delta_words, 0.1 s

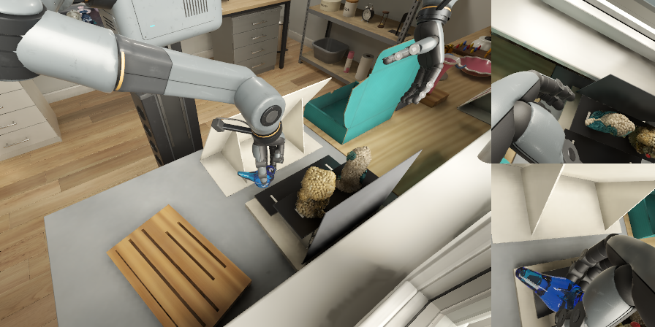R 48 481 411, 5 92 -38, 27 35 89, 30, tips 17 24 123, 26 71 124, 6 69 124, -14 42 57. L 370 310 557, -74 56 -38, -67 -67 32, 96, tips 17 13 122, 29 -106 123, 6 -107 125, -18 -107 121. Base. Camera 665, 0 73 68, 100 0 0

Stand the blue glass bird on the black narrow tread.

R right 25 down 3 away 21 ccw 9 close 15t502518496i499491498m500490497r500500500 L right 0 close 1t500500500i500499500r500500500 B500500500
